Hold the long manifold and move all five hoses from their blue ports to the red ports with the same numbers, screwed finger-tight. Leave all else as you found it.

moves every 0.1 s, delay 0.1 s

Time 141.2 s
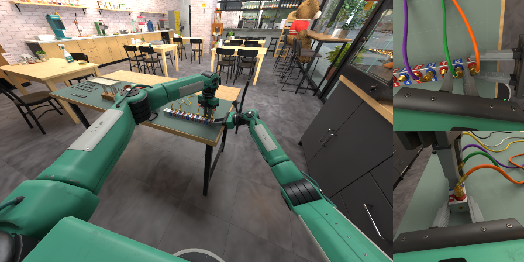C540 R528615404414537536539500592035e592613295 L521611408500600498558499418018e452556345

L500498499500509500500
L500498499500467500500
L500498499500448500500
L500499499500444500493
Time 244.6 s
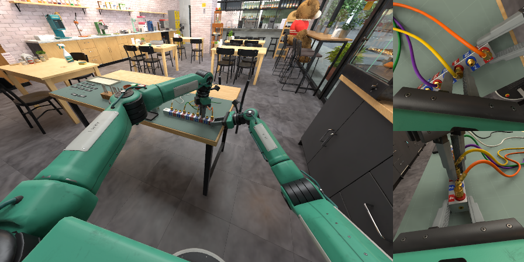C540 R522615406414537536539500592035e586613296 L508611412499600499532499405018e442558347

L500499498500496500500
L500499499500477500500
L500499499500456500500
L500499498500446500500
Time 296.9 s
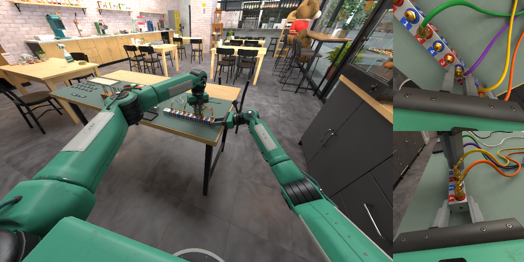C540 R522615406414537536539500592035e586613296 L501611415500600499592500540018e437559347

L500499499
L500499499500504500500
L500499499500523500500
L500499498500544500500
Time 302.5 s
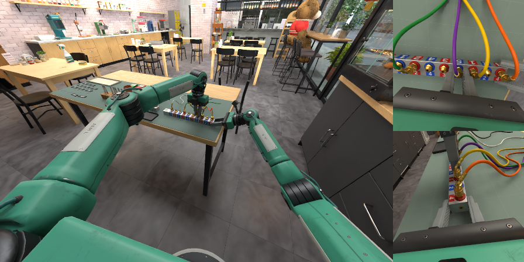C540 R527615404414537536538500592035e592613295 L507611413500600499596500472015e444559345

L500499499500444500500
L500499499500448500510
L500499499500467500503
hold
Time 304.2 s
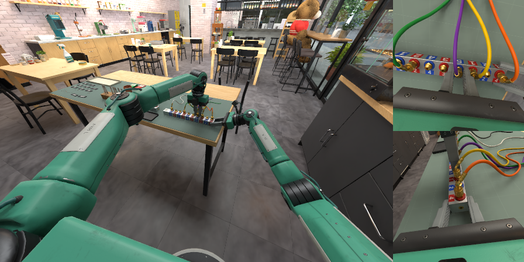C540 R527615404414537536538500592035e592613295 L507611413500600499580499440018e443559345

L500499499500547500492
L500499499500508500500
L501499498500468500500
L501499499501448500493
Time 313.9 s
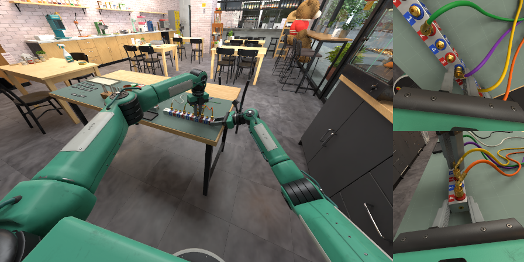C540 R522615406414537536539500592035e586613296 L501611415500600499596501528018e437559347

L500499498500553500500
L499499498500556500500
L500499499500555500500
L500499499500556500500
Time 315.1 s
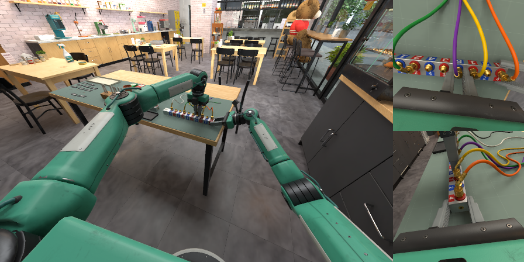C540 R522615406414537536539500592035e586613296 L501611415500600499596500473015e437559347

L500499498500445500500
L500499498500449500510
L500499498500467500503
hold
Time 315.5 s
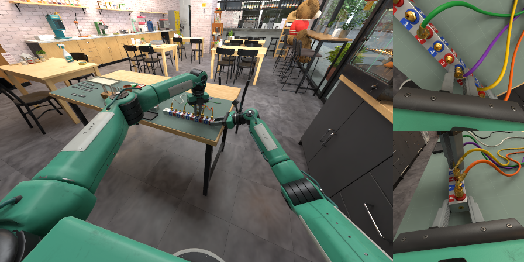C540 R522615406414537536539500592035e586613296 L501611414500600499591501540018e437559347

hold
L500499499500504500500
L500499499500523500500
L500499499500544500500
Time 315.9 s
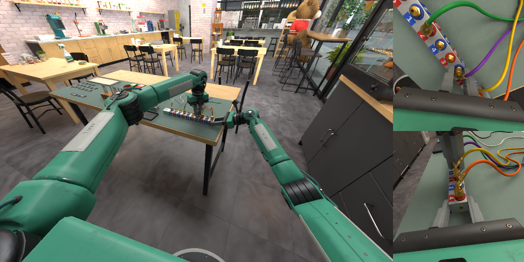C540 R522615406414537536539500592035e586613296 L501611415500600499596501528018e437559347

L500498499500554500500
L500498499500555500500
L500499499500555500500
L500499499500555500500
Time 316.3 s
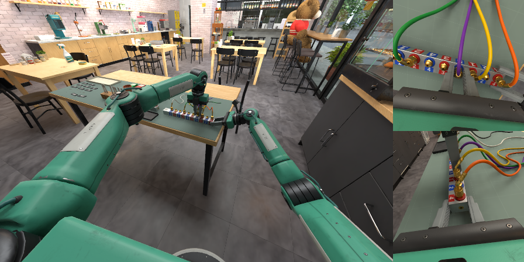C540 R522615406414537536539500592035e586613296 L501611415499600499586500449018e438559347

L500499498500556500500
L500499498500548499492
L500499499500510499500
L500499498500467500493
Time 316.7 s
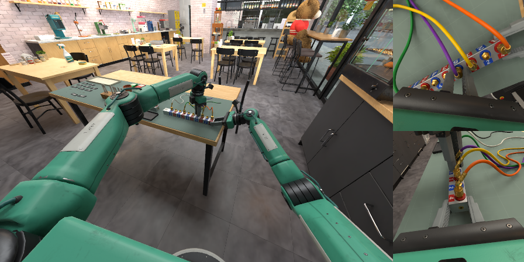C540 R522615406414537536539500592035e586613296 L501611415500600499547499412015e438559347

L500499498500448500500
L500499499500444500500e505498500
L500499499500445500500
L500499499500445500500
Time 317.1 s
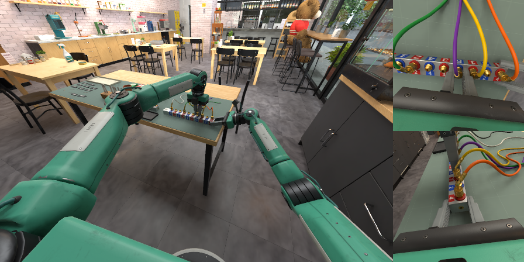C540 R522614406414537536539500592035e586613296 L501611415500600499596500472015e437558347

L500499499500444501500
L500499499500448501510
L500499499500468500503
hold
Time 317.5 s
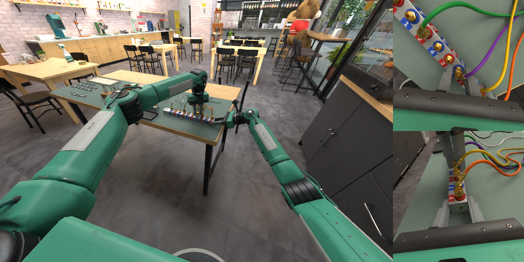C540 R522614406414537536539500592035e586613296 L502611415500600499591501541018e438558347

hold
L500499498500504500500
L500499498500523500500
L500499499501544500500
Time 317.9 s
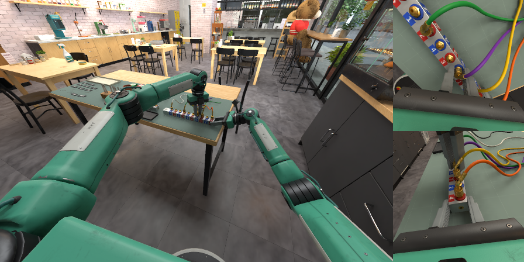C540 R522614406414537536539500592035e586613296 L501611415500600498596501528018e438558347

L500499499501554500500
L500499498500556500500
L500499498500556500500
L500499499500556500500
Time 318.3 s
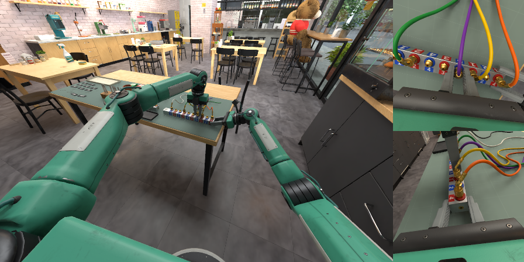C540 R522614406414537536539500592035e586613296 L501611415500600499586500449018e437558347

L500499499500555500500
L500499498500548500492
L500499498500509500500
L500499499500468500500
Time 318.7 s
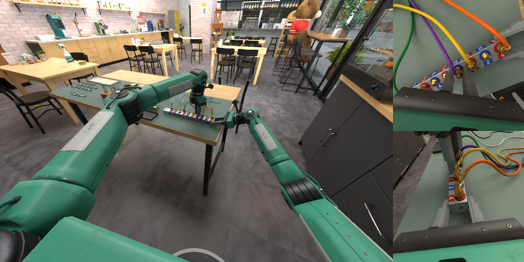C540 R522614406414537536538500592035e586613296 L501611415500600499547499412015e437558347

L500499499500448500500
L500499499500444500493
L500499499500444500500
L500499499500444500500
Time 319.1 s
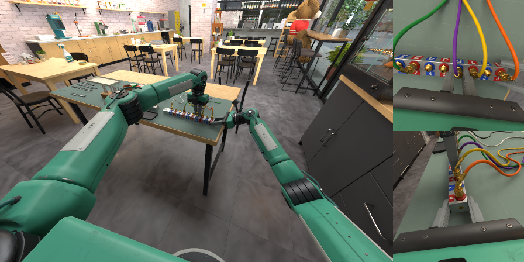C540 R522614406414537536538500592035e586613296 L501611415500600499596500473015e438558347

L500499499500445500500
L500499499500448500510
L500499499500468500503
L500499499500489500500
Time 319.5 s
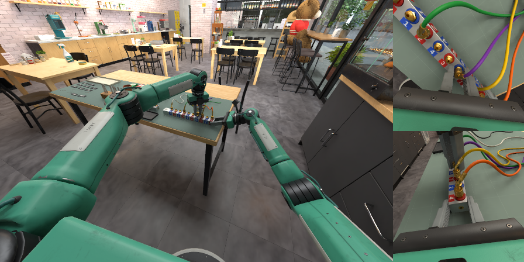C540 R522614406414537536538500592035e586613296 L501611415500600499592500540018e437559347

hold
hold
hold
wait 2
L500499498500504500500
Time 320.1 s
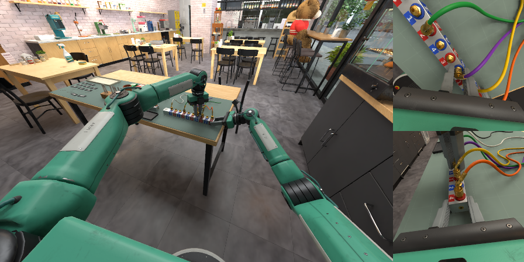C540 R522614406414537536538500592035e586613296 L501611415500600499591501541018e438559347

L500499498500523500500
L500499498500544500500
L500499499501553500500
L500499499501555500500
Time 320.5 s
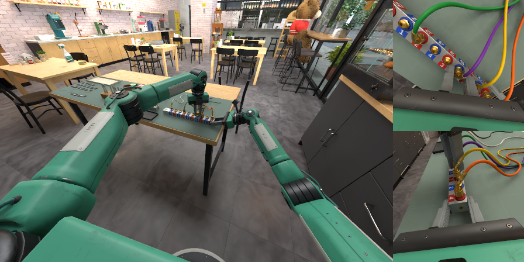C540 R522614406414537536538500592035e586613296 L502611414500600499600500499018e437559347

L499499499500556500500
L500499498500555500500
L500499498500555500500
L500498499500548500492
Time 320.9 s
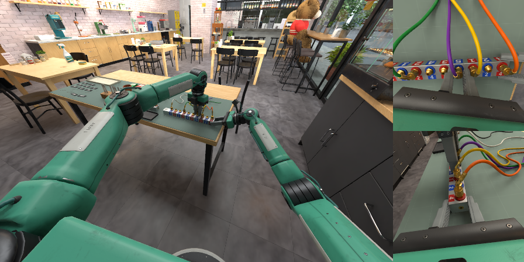C540 R522614406414537536538500592035e586613296 L501611414500600499566499425018e437559347

L500498499500509500500
L500499499500468500500
L500499498500448500500
L500499498500444500500
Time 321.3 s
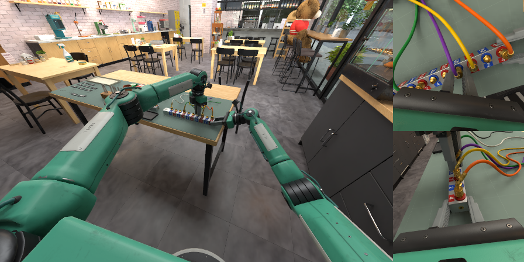C540 R522614406414537536538500592035e586613296 L501611415500600499569499428015e437559347

L500499499500444500493
L500499499500445500500
L500499499500445500500
L500499499500449500510
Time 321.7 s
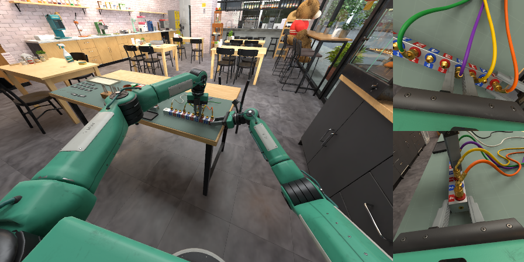C540 R522614406414537536538500592035e586613296 L501611415500600499600500503015e437559347

L500499499500467500503
L500499499500488500500
hold
L500499498500504500500
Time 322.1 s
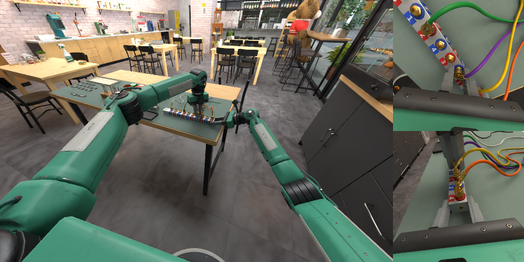C540 R522614406414537536538500592035e586613296 L501611415500600499591500542018e437559347

L500499498500523500500
L500499499500544500500
L500498499500554500500
L500498498501555500500
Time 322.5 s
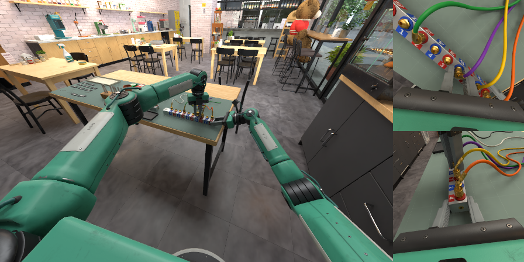C540 R522614406414537536538500592035e586613296 L502611415500600498600500498018e438559347

L500499498501555500500
L499499499500556500500
L500499499500556500500
L500499499500548500492
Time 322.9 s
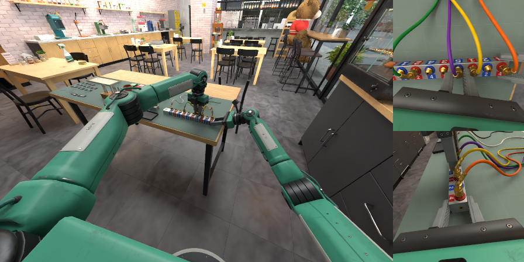C540 R522614406414537536538500592035e586613296 L501611415500600499566499424018e437559347

L500499499500509500500
L500499498500468500493
L500499498500448500500
L500499498500444500500
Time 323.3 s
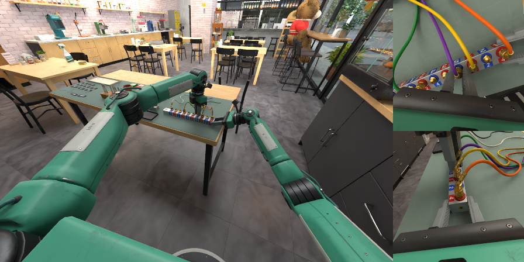C540 R522614406414537536538500592035e586613296 L501611415500600499569499428015e437559347

L500499499500444500500
L500499499500445500500e505498500
L500499499500445500500
L500499499500448500510
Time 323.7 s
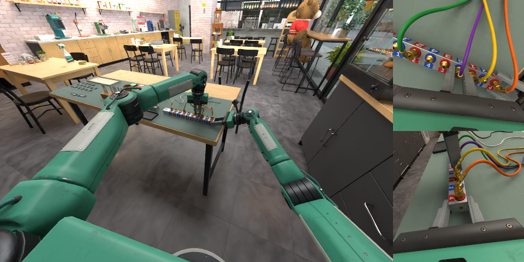C540 R522614406414537536538500592035e586613296 L501611415500600499600500503015e437558347

L500499499500467500503
hold
L500499498500498500500
L500499498500504500500
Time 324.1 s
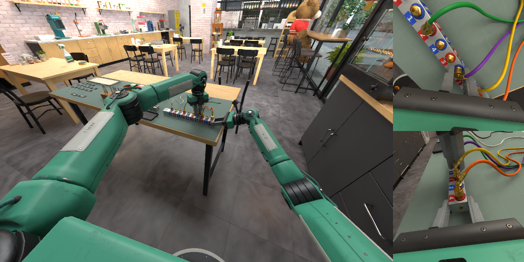C540 R522615406414537536538500592035e586613296 L501611415500600499591500542018e437559347

L500499499500523500500
L500499499500544500500
L500499498500554500500
L500499498500556500500
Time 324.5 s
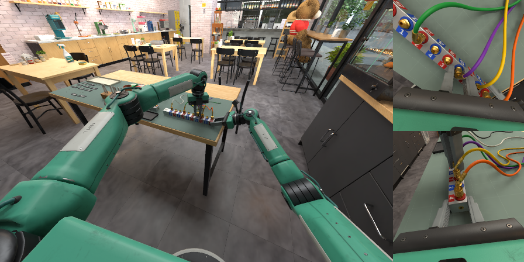C540 R522615406414537536538500592035e586613296 L502611415500600499600500499018e437559347

L500499499500555500500
L500499499501555500500
L499499499501556500500
L499499499500552500500
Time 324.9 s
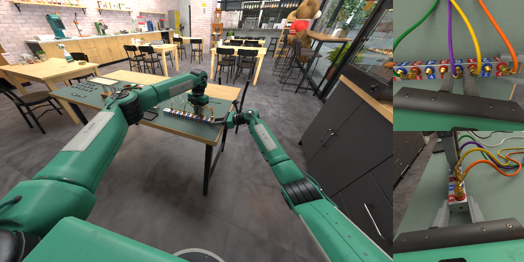C540 R522615406414537536538500592035e586613296 L501611414500600499566500425018e437559347

L500499499500532500500
hold
L500498498500502500500
L500498498500500500492
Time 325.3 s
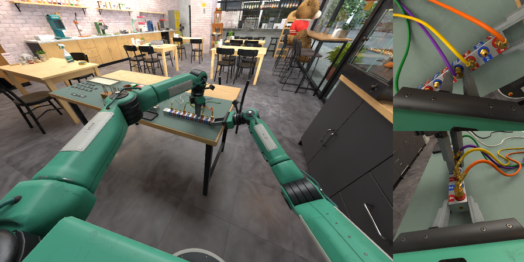C540 R522615406414537536538500592035e586613296 L501611415500600499532499405018e437559347

hold
hold
L501499498500500500493
L501499498500498500500
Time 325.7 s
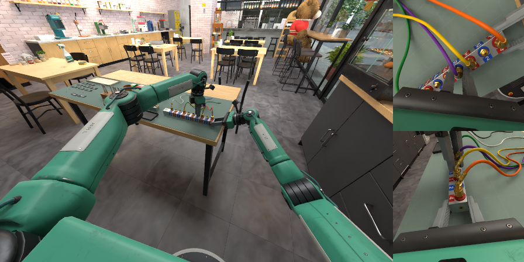C540 R522615405414537536538500592035e586613296 L501611415500600499532499405015e437559347

L501499498500488500500
L501499499500479500500
L500498499500477500500
L500496499500478500500
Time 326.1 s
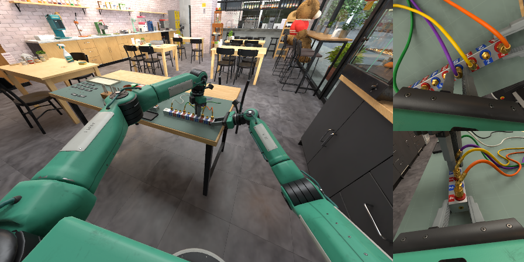C540 R522615406414537536538500592035e586613296 L501611415499600499550499414015e437559347

L500496499500470500500
L500496499500461500500
L500496498500457500500
L500498498500456500500
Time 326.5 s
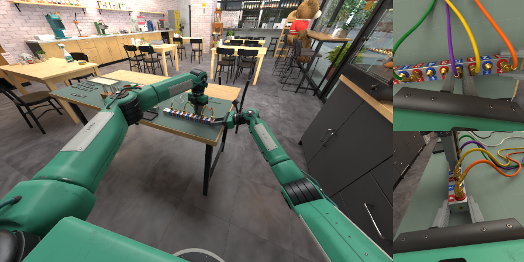C540 R522615405414537536538500592035e586613296 L501610414500600499585499448015e437558347

L500500499500456500500
L500500499500456500500
L500499498500457500500
L500499498500459501500
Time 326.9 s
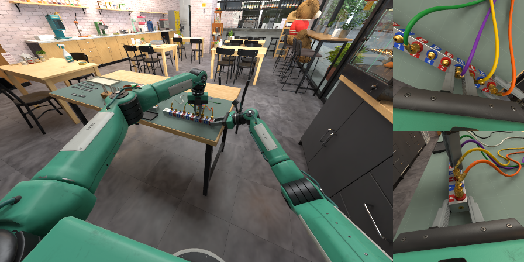C540 R522615406414537536538500592035e586613296 L501610415500600498599500512015e437559347

L500499499500475501500
L500498499501491500500
hold
L499499499500500500500
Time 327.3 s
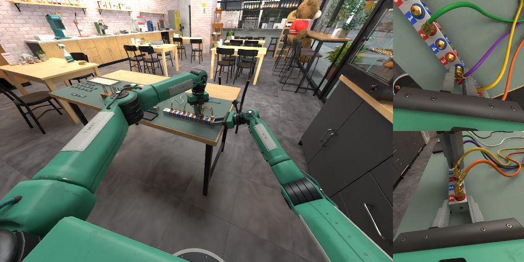C540 R522615406414537536538500592035e586613296 L501610415500600499591501542015e437559347

hold
L501499498
L500498498500504500500
L500498498500523500500
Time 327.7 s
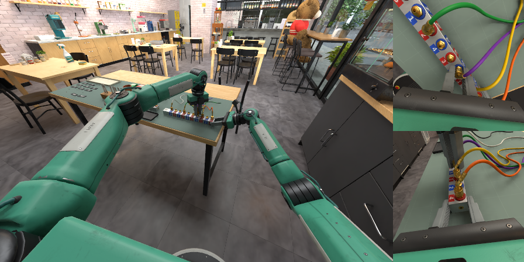C540 R522615406414537536538500592035e586613296 L501610414500600499591501541015e437559347

L500499499500544500500
L500499499500553500500
L500497498500551500500
L499489496500532500500
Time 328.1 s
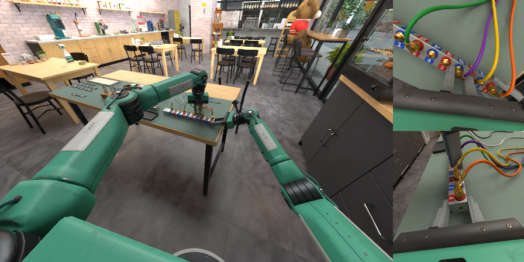C540 R522615406414537536538500592035e586613296 L502610414499600498598500479015e438558347

L496480495
L483476499
L469479505
L458487512
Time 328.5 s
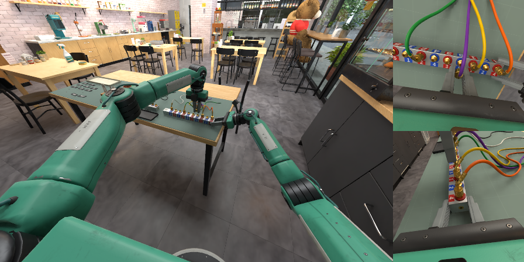C540 R522615406414537536538500592035e586613296 L496603414499600499592500461015e432555346

L453495517
L452498518
L454500518
L462503514
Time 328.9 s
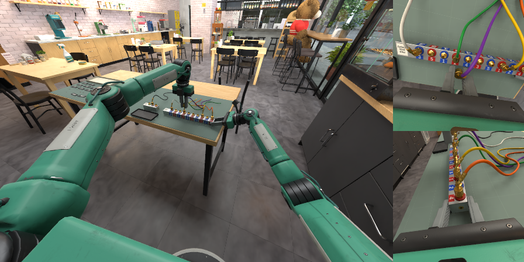C540 R522615406414537536538500592035e586613296 L476601422500600498592500461015e424554345

L471508510
L484513504
L494515500
L499509498500501501500
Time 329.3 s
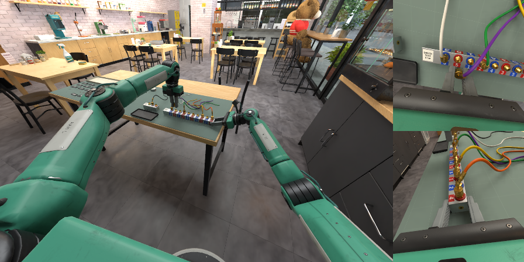C540 R522615406414537536538500592035e586613296 L466606426500600498592500461015e421557345

L500502498
hold
R500499499
hold
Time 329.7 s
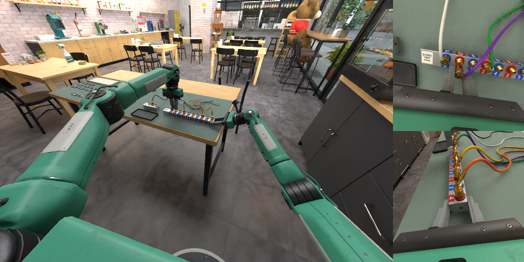C540 R522615406414537536538500592035e586613296 L466607426499600498592500460015e421557345

L501501500
L502504502
L503504504
L503502505501499499500
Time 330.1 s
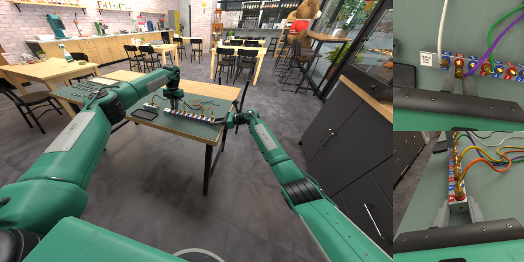C540 R522615406414537536538500592035e586613296 L466609428499600498592500460015e423558346

L502502503
L501504500
L501504499
L501503499500504500500
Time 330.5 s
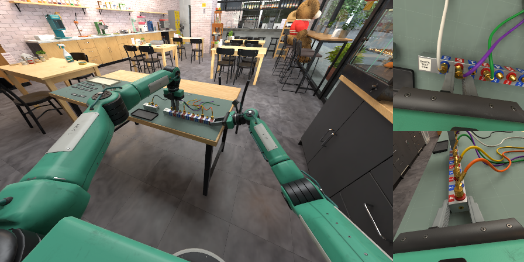C540 R522615406414537536538500592035e586613296 L467611429500600499592500461015e425559346

L501501498500524500500
L501500498500544500500
L501500498500554500500
L501500498500552500500
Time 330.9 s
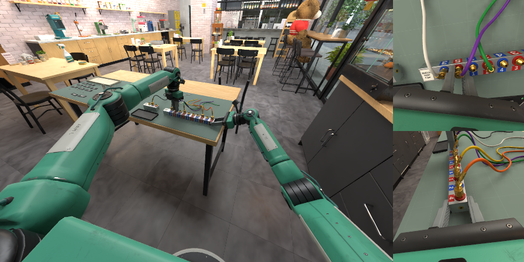C540 R522615406414537536538500592035e586613296 L467611429500600499559499419015e425559346

L501500498500533500500
L501500498500512500500
hold
hold
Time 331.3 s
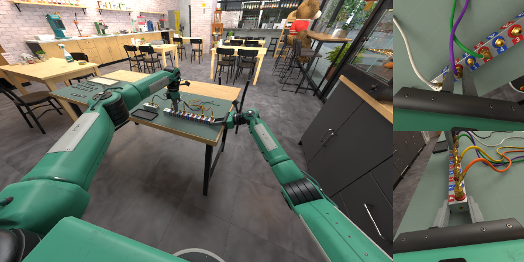C540 R522615406414537536538500592035e586613296 L467611429500600499533499406015e425559346

L501501498500501500510
L501501498500501500503
hold
L501498498500496500500
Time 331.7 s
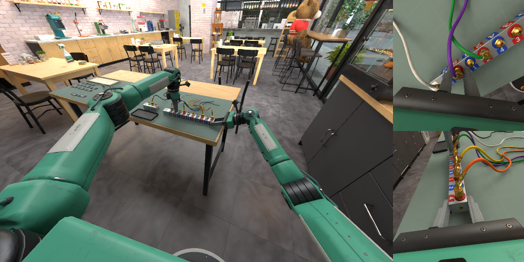C540 R522615406414537536538500592035e586613296 L467612429500600499532499405018e425559346

L501498498500476500500
L500498499500456500500
L500498499500447500500
L500499498500445500500
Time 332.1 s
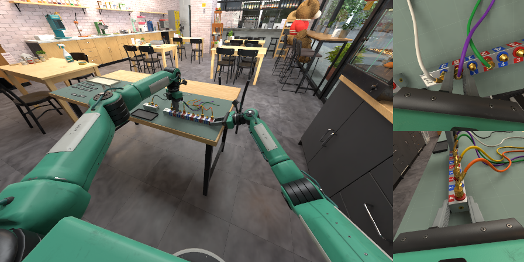C540 R522615406414537536538500592035e586613296 L467611429500600498576499436018e425559346

L500499498500444500500
L500499498500445500500
L500498499500445500500
L500499499500452501492
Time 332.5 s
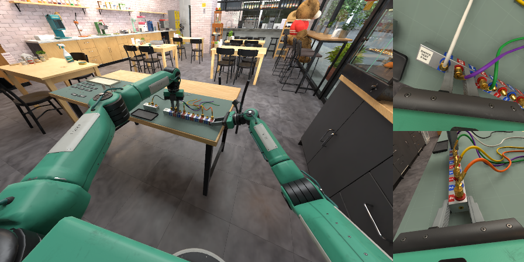C540 R522615406414537536538500592035e586613296 L467612429500600498599500514018e425560346

L501499498500491501500
L501499498500532500492
L501498498500553500500
L500498498500557500500
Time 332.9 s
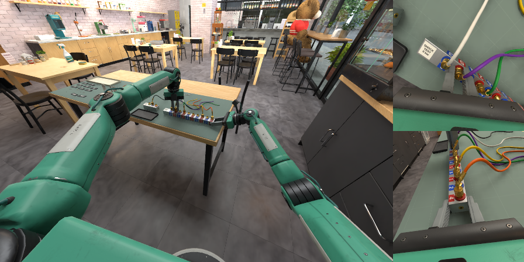C540 R522615406414537536538500592035e586613296 L467612429500600498599500489015e425560346

L501498498500556499493
L501498498500555499500
L501498498500556500500
L501498498500552500510
